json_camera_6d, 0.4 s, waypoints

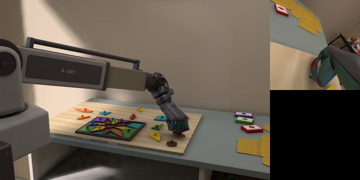R 172 180 1206, 1 97 24, 69 17 -70, 0, tips 18 35 103, 19 58 103, 7 33 77, -8 29 70, -17 31 62. Base. Camera 489, 0 -97 -24
{"arm": {"position": [0.172, 0.180, 1.206], "rotation": [0.723, -0.173, 0.669, 0.691, 0.170, -0.703], "gripper": 0.000, "thumb": [0.018, 0.035, 0.103], "index": [0.019, 0.058, 0.103], "middle": [0.007, 0.033, 0.077], "ring": [-0.008, 0.029, 0.070], "little": [-0.017, 0.031, 0.062]}, "base": [0.000, 0.000, 0.000]}

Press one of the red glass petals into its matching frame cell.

{"arm": {"position": [0.172, 0.176, 1.205], "rotation": [0.723, -0.172, 0.669, 0.691, 0.170, -0.703], "gripper": 0.000, "thumb": [0.017, 0.036, 0.103], "index": [0.019, 0.056, 0.102], "middle": [0.007, 0.034, 0.078], "ring": [-0.008, 0.029, 0.069], "little": [-0.016, 0.031, 0.062]}, "base": [0.000, 0.000, 0.000]}
